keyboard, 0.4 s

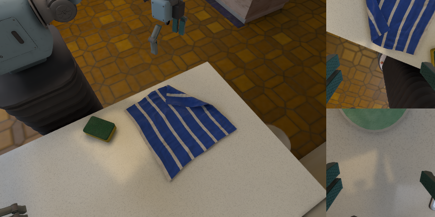R -452 600 -36, 0 100 0, -85 0 -52, 120. L 7 422 486, -1 100 -8, -59 -7 -80, 120. Camera 678, -1 87 49, 100 1 0

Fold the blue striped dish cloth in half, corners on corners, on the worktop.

L> d35 f53 w47 k5 q34 j6
